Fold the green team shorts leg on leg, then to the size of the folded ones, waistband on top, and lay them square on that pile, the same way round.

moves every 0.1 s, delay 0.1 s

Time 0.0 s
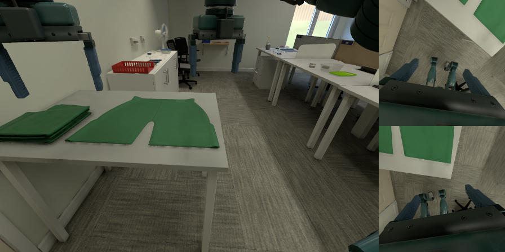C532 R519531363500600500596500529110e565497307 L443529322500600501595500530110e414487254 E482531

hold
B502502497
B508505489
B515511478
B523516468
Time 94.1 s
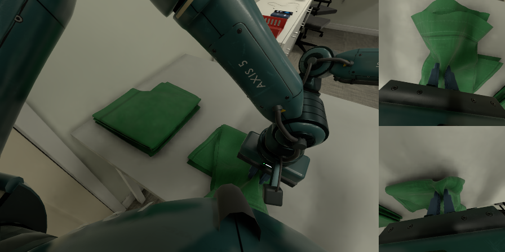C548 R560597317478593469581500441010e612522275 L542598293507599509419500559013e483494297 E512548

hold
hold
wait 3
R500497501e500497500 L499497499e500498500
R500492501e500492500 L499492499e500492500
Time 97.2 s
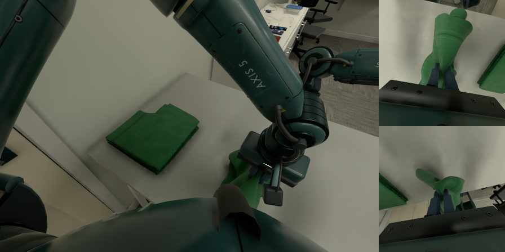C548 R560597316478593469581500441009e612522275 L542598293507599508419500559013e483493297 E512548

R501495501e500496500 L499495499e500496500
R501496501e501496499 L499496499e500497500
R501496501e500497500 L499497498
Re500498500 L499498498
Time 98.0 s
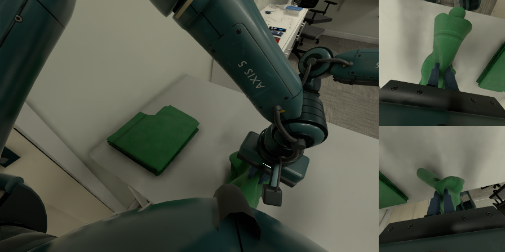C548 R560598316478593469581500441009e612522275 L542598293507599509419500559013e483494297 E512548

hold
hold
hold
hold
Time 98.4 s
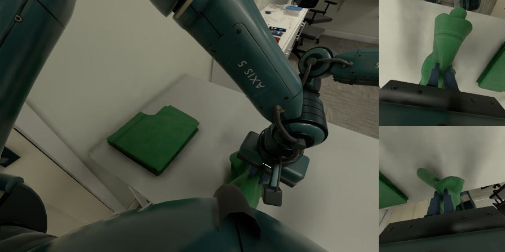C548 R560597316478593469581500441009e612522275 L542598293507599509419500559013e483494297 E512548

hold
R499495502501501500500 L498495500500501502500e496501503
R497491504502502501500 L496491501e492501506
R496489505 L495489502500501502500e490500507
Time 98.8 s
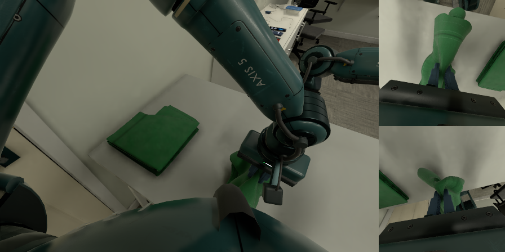C548 R559596317477593470580500441009e612522275 L542596293506599509420499560013e482494297 E512548

R495488505501501501500 L494488503501502502500e490499506
R495487505502502501500 L493487504
R495487505502502501500 L493487504500502502500
R495486506502502501500 L492487505501502502500
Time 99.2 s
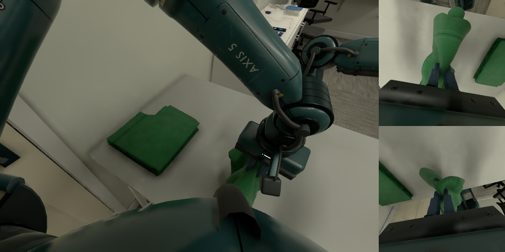C548 R557592318475593472579502439009e612520274 L540592295504599510421497561013e478493299 E512548

R494486507502502501500 L492487507501502502500
R494487507502503501500 L491486508501502502500
R493487507502503501500 L491486508501503502500
R493488508502503502500 L491487509500504501500
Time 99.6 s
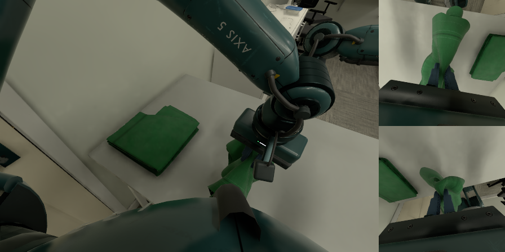C548 R554586321472593474577505436009e611519275 L536586298502599512423494564013e474491300 E512548

R492489508502503501500 L489489510500504502500
R492490509502504501500 L488490511501503502500
R491491509502504501500 L488491511501504502500
R491492509502505501500 L487492512501505501500
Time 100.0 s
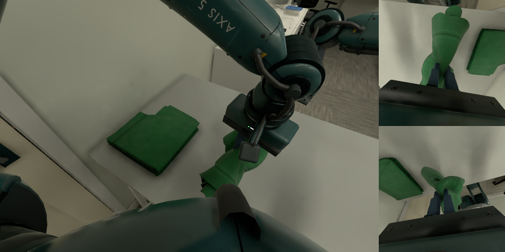C548 R551582324469592477574508433009e609517275 L532582302501599513426492567013e468489300 E512548

R490493511502506501500e494494503 L486493514500506501500
R490493512502507501500e493494504 L485493516500506502500
R490494512502507501500e494496503 L484493518501507502500
R489494513502509501500 L483494520501509501500
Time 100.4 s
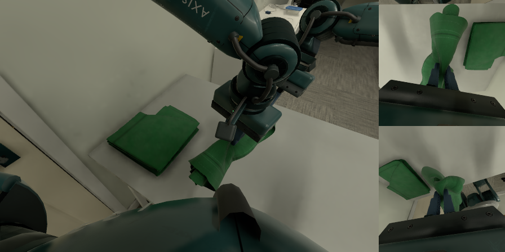C548 R547579329466592481567510427009e607516277 L526579308500599515433489573013e461488302 E512548

R488494514502510501500 L482494521500510501500
R487495515502510501500 L481494523500510501500
R488495515502511501500 L481494525500511501500
R488496515502512501500 L481494525500512501500
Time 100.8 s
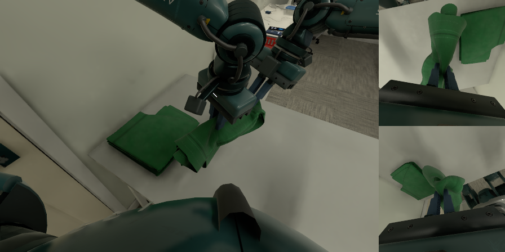C548 R541576336462592489554512417009e603514279 L517576319501599517446487583013e450490305 E512548

R487495515503513500495 L481495526501512501500e476505504
R487496515503513500500 L482495527501512500500e478505503
R487497515503512500500 L482495527500512501500
R487498515503512500500 L483496527500512501500
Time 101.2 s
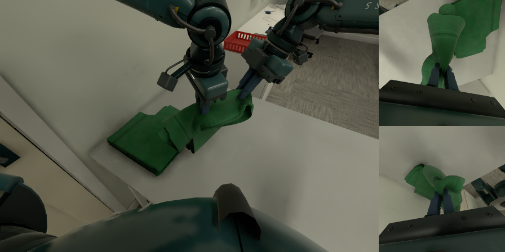C548 R536574342460592498537514408008e600513282 L509575331504598519463484592013e440492307 E512548

R487498515503512500500 L484497528500512500500
R487498514503512499500 L484498527500512500500
R488499514503512499500 L485498526500511501500
R488500514503511499500 L487499525500511501500
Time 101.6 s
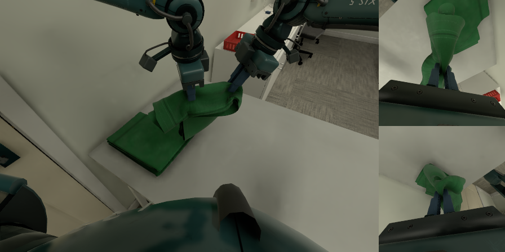C548 R531573348460591506521515403008e595511284 L502574341507598519479483596013e430497309 E512548

R488501513503511499500 L488499525501511501500
R488501513503511499500 L489499524501511501500
R489500513503511499500e485491503 L490498524501510501500
R489500512503510499500 L491499524500510501500
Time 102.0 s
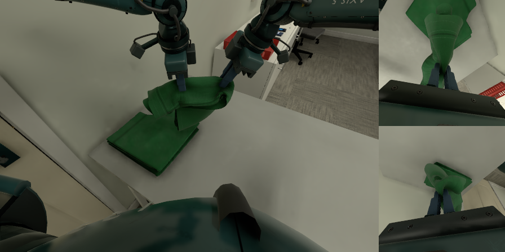C548 R525573355462591516502518402008e590510286 L496574353510597520498480598013e425502310 E512548

R489500512503510499500 L492499524500510500500
R489501513503510498500 L492499524500510500500
R490501512502510498500 L493499524501509501500e503506504
R490501512502510498500 L494499523501509501500e505505504
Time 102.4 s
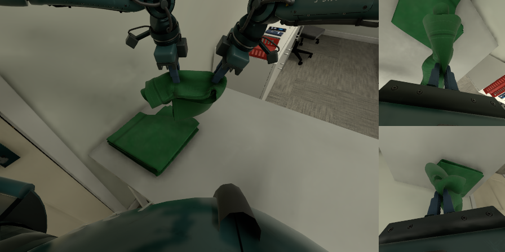C548 R521573361465591524486520403008e583508288 L491574364514597520514478597013e422507312 E512548

R490501512503510498500 L495499522500509501500
R490501511503509498500 L496499521500509500500
R490501511502508498500 L496499521500509501500
R491502511502508498500 L497499520500508501500
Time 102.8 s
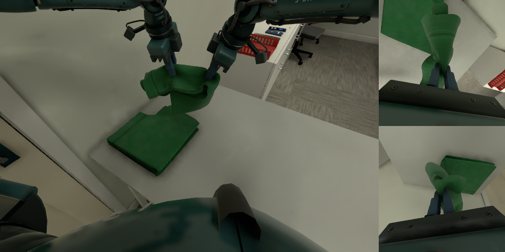C548 R517573366469590530471521407008e577507289 L488574374517597520528476593012e423511314 E512548

R491502511502509498500 L498499519501508501500
R491502510502508497500 L499498518501508500500
R492502509501508497500 L499499517500508500500
R492502509501507498500 L500499516500507501500
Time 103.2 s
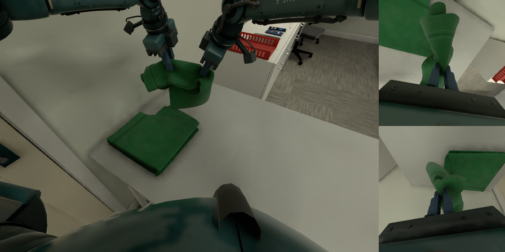C548 R514574371473590535461523411008e569507291 L486574381520596519539475589012e425515316 E512548

R493502508502507498500 L501499516500507501500
R493502508502506497500 L501499515501506501500
R493502507501506497500 L501499513500505501500
R493502506501506498500 L502499512500505501500
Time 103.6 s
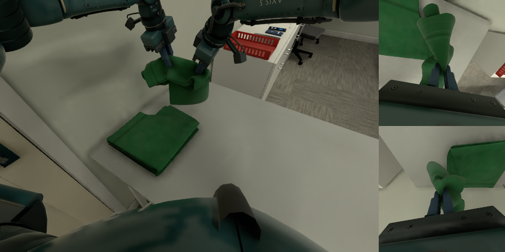C548 R511574375478589539450524417008e563508292 L484575389523596517549473583012e428519318 E512548

R495502506501505497500e489506502 L503499510500505501500
R497501503 L503499505
hold
hold
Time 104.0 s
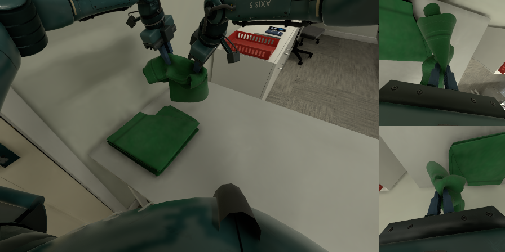C548 R509574378481589541445525420008e559510293 L484575393524596516554473580012e432521320 E512548

L504498499
hold
hold
L504498499
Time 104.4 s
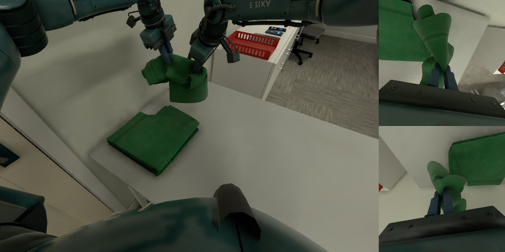C548 R509574378481589541445525420008e559510293 L484575393524596516554473580012e432521320 E512548

hold
hold
hold
hold
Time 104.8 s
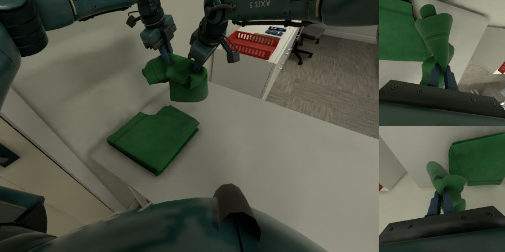C548 R509574378481589541445525420008e559510293 L484575393524596516554473580012e432521320 E512548

hold
hold
hold
hold
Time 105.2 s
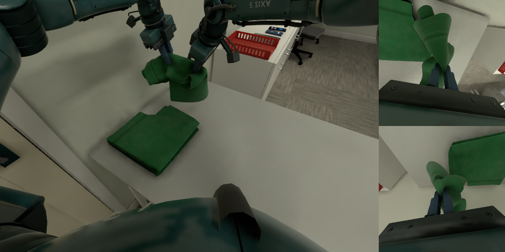C548 R509574378481589541445525420008e559510293 L484575393524596516554473580012e432521320 E512548

hold
hold
hold
hold
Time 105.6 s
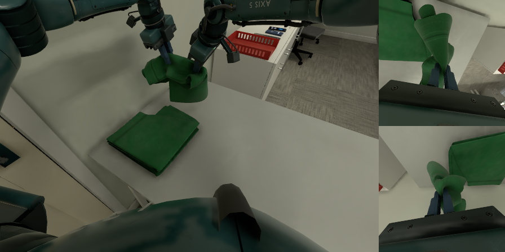C548 R509574378481589541445525420008e559510293 L484575393524596516554473580012e432521320 E512548

hold
hold
R499504498501499499500 L504501499
R499507498501499500500 L503503498
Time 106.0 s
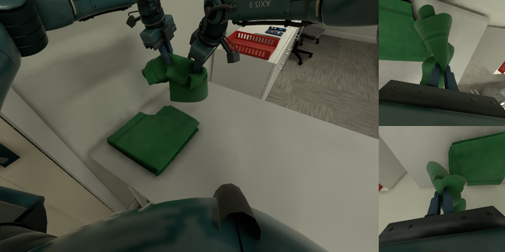C548 R509574378481589541445525420008e559510293 L484575393524596516554473580012e432521320 E512548

R499509498502498500500e507504501 L503505498499500500500
R499509497502498501500e510505502 L502506498499500499500
R499509497502499502500e509504501 L501507498499500499500
R499508498502499503500e508502500 L500508498499500499500
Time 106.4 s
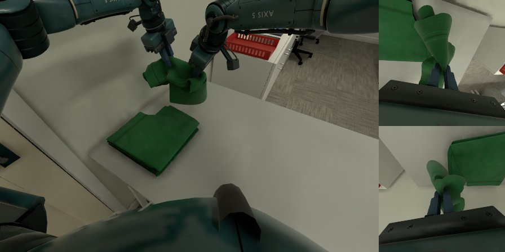C548 R509578377478588543446526420008e563511294 L484578392524596515554474580012e432523320 E512548

R500508499502499503500 L499507498
R500506499502500503500 L500504499
L500502499500501499500
hold
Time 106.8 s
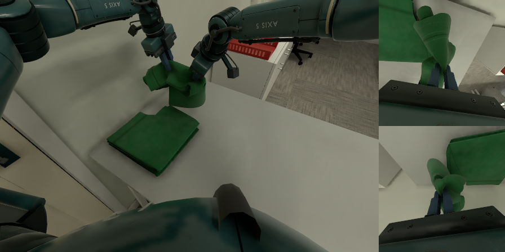C548 R508581376474586545446526420008e565512294 L484581392525596514554474580012e431524320 E512548

hold
hold
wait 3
L501499499
hold
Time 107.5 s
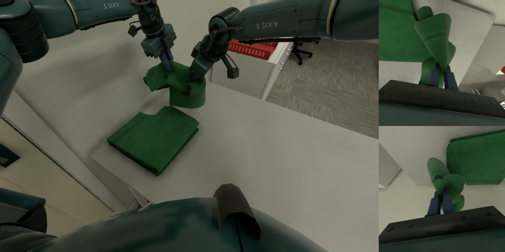C548 R508581376474585545446526420008e566512294 L484581392526596514554474580012e431524320 E512548

hold
hold
hold
hold
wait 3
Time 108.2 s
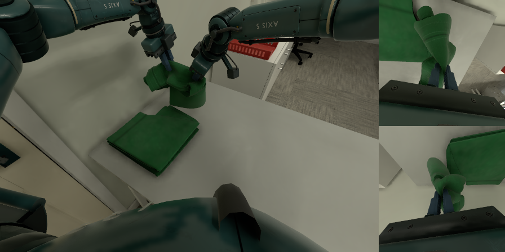C548 R508581376474585545446526420008e566512294 L484581392526596514554474580012e431524320 E512548

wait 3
R499502498 L499502498
R498505496 L497504496
R497506495 L496506495
R497507494 L496506494
R496508494 L496507494
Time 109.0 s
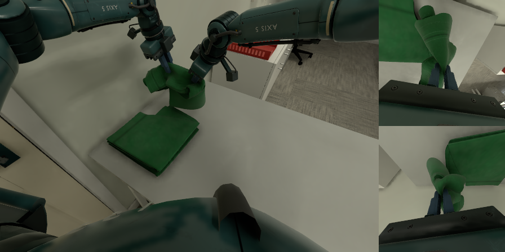C548 R508582375474585545446526420008e565512294 L483582391526596514554474580012e429524320 E512548

R496509494 L496508494
R495509493 L495510493
R495510492 L495510492
R495511491 L495510491
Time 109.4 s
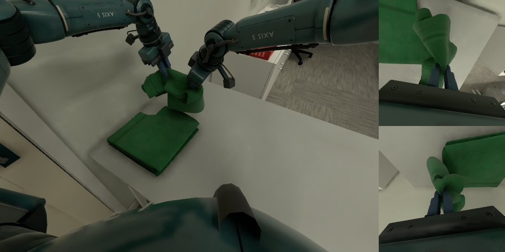C548 R506587372474585545445526420008e565512294 L481587388526596514554473580012e425525319 E512548

R495511492 L494510491
R495511491e501505502 L494511491e492499497
R494511491 L494512491499500500500
R494512491e500506502 L494511491
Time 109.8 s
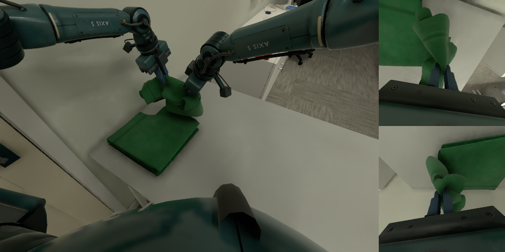C548 R504591369474585545446526420008e564512294 L479591384526596514554473580012e420526317 E512548

R494512491e501507503 L494511491
R494513490499500500500 L494511491
R494512491e500506502 L494512491499500501500
R494512491499500501500e502508502 L494512491
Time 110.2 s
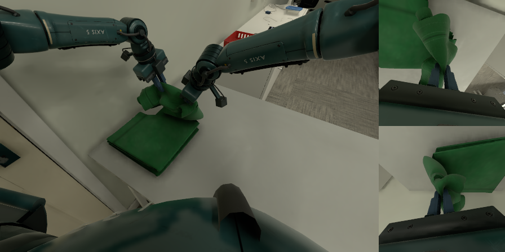C548 R501597364474585545446526420008e564514295 L476597380526596514554474580012e416527316 E512548

R495512491499500501500e501507502 L494512491499500501500
R495512491499500501500 L494511491
R494511491e499506502 L494510491499500501500
R495510492499500501500e500509503 L494510492
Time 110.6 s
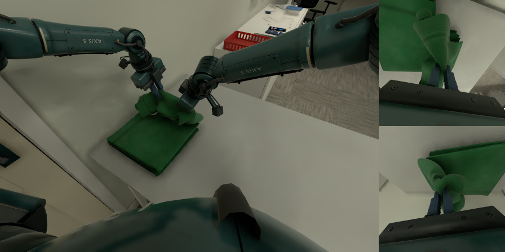C548 R498602360473586544445524420008e564517296 L474602376525596512554476580012e413528315 E512548

R495510493e502509502 L495510493499500501500
R495510493499500501500e499507502 L496509493
R496508493 L496508494499500500500
R497508494499500500500 L496507494499500500500
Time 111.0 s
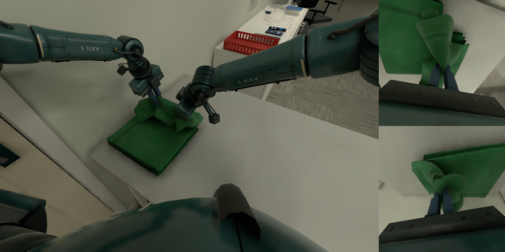C548 R496606357472586543445522419008e564520296 L471606373523597511555477581012e411529314 E512548

R497506495 L497506495499500501500
R498504497 L498503497
L499501499
hold
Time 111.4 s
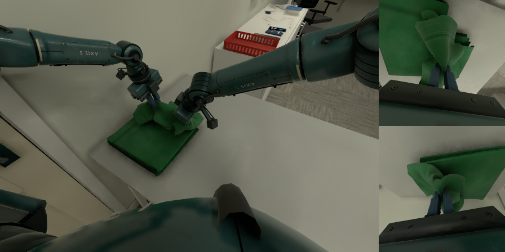C548 R495609355472586542445521419008e563521297 L470609371523597510555479581012e410530314 E512548

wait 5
L499500500
hold
hold
hold
hold
R499501499499500503500 L499499499499500502500
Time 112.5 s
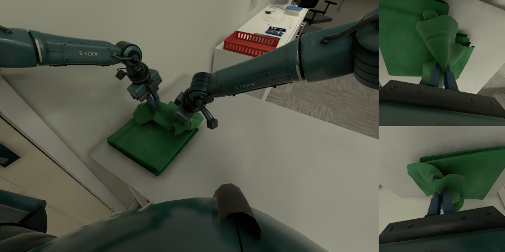C548 R495609355472586542445521419008e563521297 L470609371523597510555479581012e410530314 E512548

R498503498498500505500 L498500498498500504500
R498505497497500506500 L498500497498500506500
R497505496497500507500 L497500496498500508500
R496505496497500509500 L497499496497500509500
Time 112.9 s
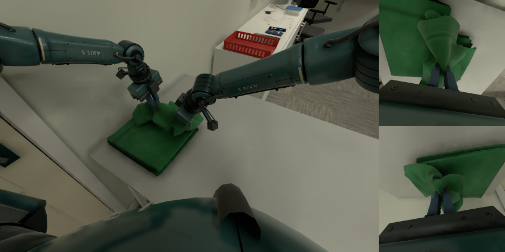C548 R494610354467586540444516419008e565523297 L469609370517598508555484582012e412529314 E512548

R496506495497499509500 L497500496497500509500
R497507495497499509500 L497500495497499509500
R496507495497499510500 L496500495496499510500
R495507495496499510500 L496500494496499510500
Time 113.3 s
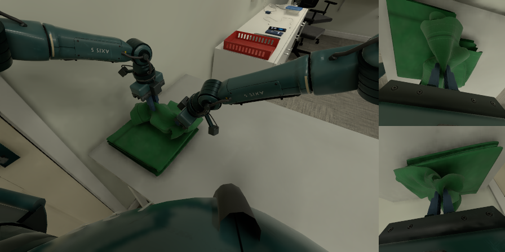C548 R493612353457583536444507418008e571529297 L468610368506600504557493582012e417527316 E512548

R496507495496499510500 L496500494496499510500
R495507495496498510500 L496500494497498510500
R495507495497498510500 L497500494497498510500e510505504
R496506496497498509500 L497500495497498510500
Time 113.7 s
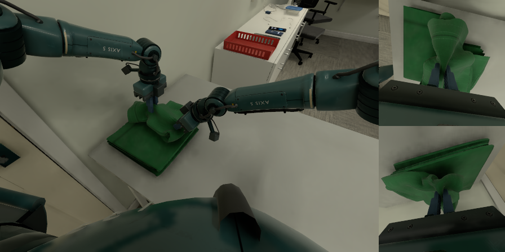C548 R490616350443576530446492417008e577539297 L466610366489599498554507584012e423526318 E512548

R496506496497498509500 L497500495496498509500
R496506496497498509500 L498500495497498508500
R496505497497498508500 L498500495498498508500
R496504497498498506500 L498500496498498507500
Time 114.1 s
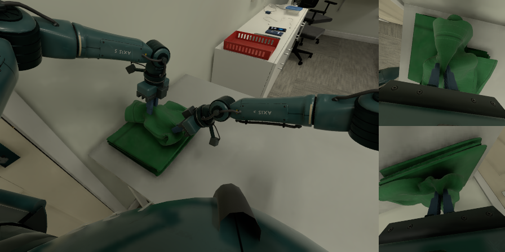C548 R489619349433570526449482416008e582551294 L465610364478597493551517584012e428527320 E512548

R497503497499499505500 L498500497498499505500
R499502498499499503500
L499499499499499501500
hold
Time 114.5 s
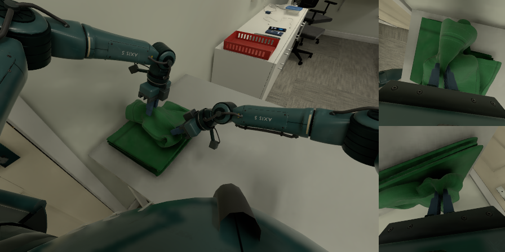C548 R488620347427564522453476415008e583559292 L464610362469595490547524585012e431528321 E512548

L500500500
hold
hold
hold
hold
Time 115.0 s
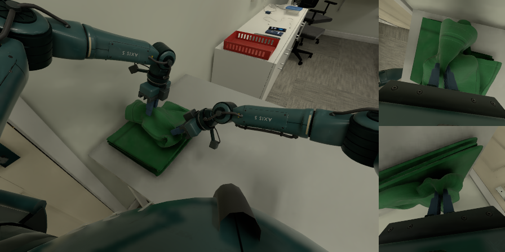C548 R488620347427565522453476415008e583559292 L464610362469595489546525585012e432528321 E512548

R499502499 L499501499
R498503497 L498503497
R498505496 L498504496
R498505496 L498504496
R497505495 L497505496
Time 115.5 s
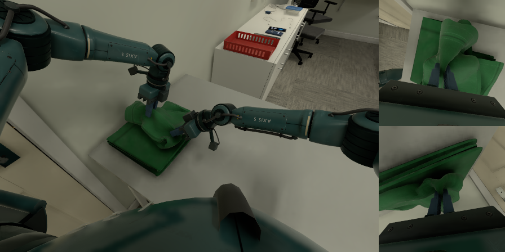C548 R487621347427564522453476415008e583559292 L464611361469595490547525585012e431528321 E512548

R497506495 L497506495
R497506495 L497506495500500499500e491508499
R498506495500500499500 L498505495e489509498
R498506496 L498505496
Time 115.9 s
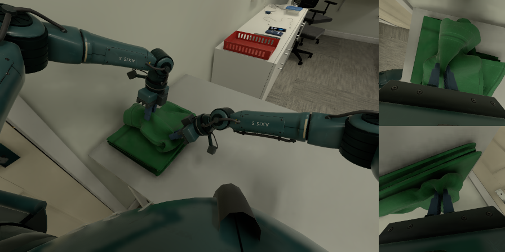C548 R486624344427564522453476415008e582560292 L462614359470595490547524585012e428530321 E512548

R499505497500500499500 L499506497500501499500
R499506497 L499506498
R499505497500500499500 L499506498500500499500
R500506498500501498500 L500506498501500498500
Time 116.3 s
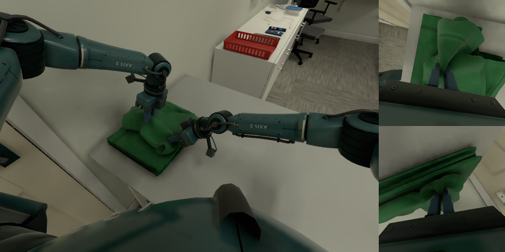C548 R485626343428565522453477415008e582560293 L462616358471595490548524585012e426532320 E512548

R501505499500501497500 L500506499
R501505498500500496500 L500506500500501497500
R501505499500500496500 L500507500500501496500
R501505499499501495500 L500507500500501495500
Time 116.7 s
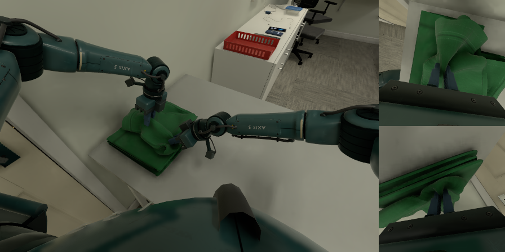C548 R485628343430567523451478415008e580557294 L462619357473596491549522585012e425533320 E512548

R501505498499501493500 L501507500500501494500
R502505498500501492500 L501507500500501493500
R503505498500501492500 L500507499500500493500
R503505498499501492500e482478506 L500507499500500493500
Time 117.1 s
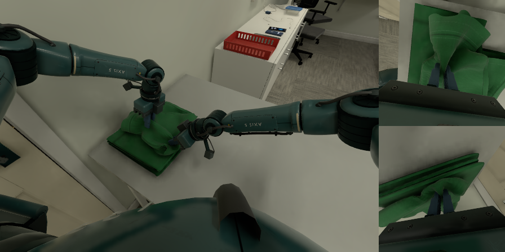C548 R485629342435572524449482416008e576550296 L462622357481598492552517584012e421535319 E512548

R503505498499501491500e481479505 L501507500500501493500
R503505498499501491500e485485503 L501506500500501492500
R504504498500500491500e488489502 L501506500501501492500
R504504498500500492500e491492502 L501506500501501493500
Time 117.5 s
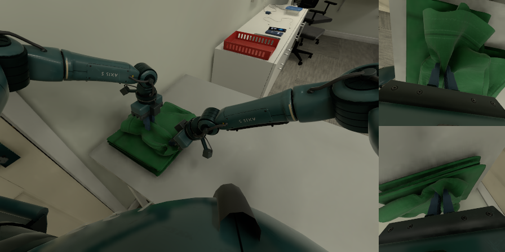C548 R486629342443578526446488417008e569541298 L462625357491599492554512583012e416537317 E512548

R503504498499501492500e492496501 L500505500500500494500
R503503498499501492500e492497501 L501505500500500494500
R504503499500500493500 L500505500500500495500
R503503499 L500504500500500497500
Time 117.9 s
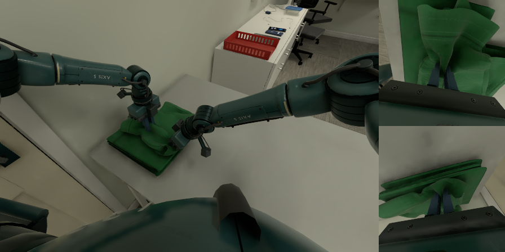C548 R486629342453584526444495417008e566538299 L462627357502600493555505583012e412539315 E512548

hold
hold
hold
R502503499500501497500 L500501500502500499500
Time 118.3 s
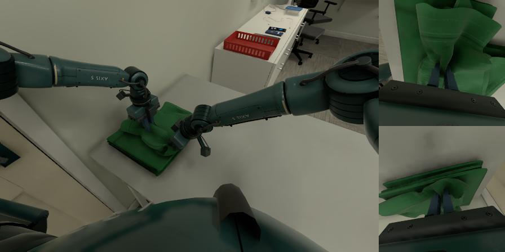C548 R486629342455585527445497417008e565538299 L462628357505600493556503583012e411540315 E512548

R502502499502501496500e496496500 L500501500503500498500
R502502499503500496500 L500501500504500498500
R502502499503500497500e499499500 L500500500504500498500
R502501499
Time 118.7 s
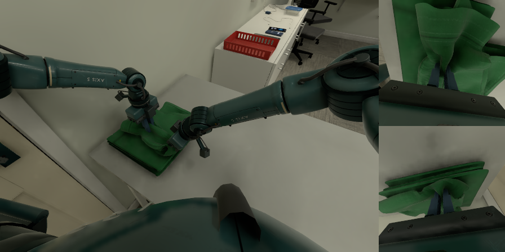C548 R487629341458585530444502417008e564536299 L462627357508600497556498583012e409539314 E512548

hold
hold
hold
R502502500500500498510 L501502500500500500510
R502502500500500498508 L501502500500500500503
